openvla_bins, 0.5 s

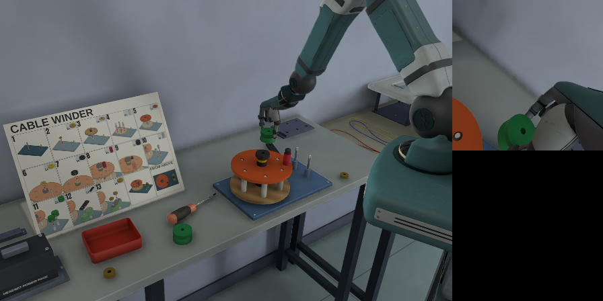R 137 -65 1416, -4 87 50, -52 -44 73, 30, tips 15 15 124, 15 75 125, 6 45 63. Base. Camera 787, 3 -87 -49

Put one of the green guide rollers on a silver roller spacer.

193 138 129 127 151 141 38 128 128 128 128 128 128 128 128 128 128 128 128
